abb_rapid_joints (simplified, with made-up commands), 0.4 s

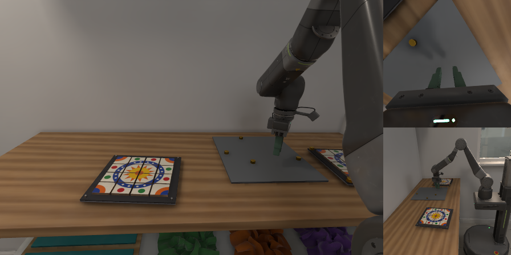R joints 2 42 82 0 56 -58, 582 -80 64, 0 0 -100, -83 56 0, 27. Torso joints 456. Base. Camera -71 276 387, 94 -7 -34, -6 -100 3
MoveAbsJ [1.6,42.0,81.6,0.0,56.5,-57.8], v10, fine, tool0;
g_MoveTo 26.9;
Set_torso [456.2];
Set_base [0.0,0.0,0.0];

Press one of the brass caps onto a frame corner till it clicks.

MoveAbsJ [10.7,47.6,72.5,-0.2,60.1,-61.3], v300, fine, tool0;
